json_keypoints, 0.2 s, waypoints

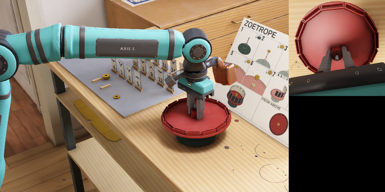R 749 -216 85, -2 0 -100, -26 97 0, 28. Camera 178 -1332 888, 30 81 -51, 92 -39 -8
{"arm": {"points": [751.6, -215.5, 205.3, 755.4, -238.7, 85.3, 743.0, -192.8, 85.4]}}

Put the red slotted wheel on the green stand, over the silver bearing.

{"arm": {"points": [749.7, -215.4, 203.4, 752.2, -225.8, 83.4, 746.8, -206.0, 83.3]}}
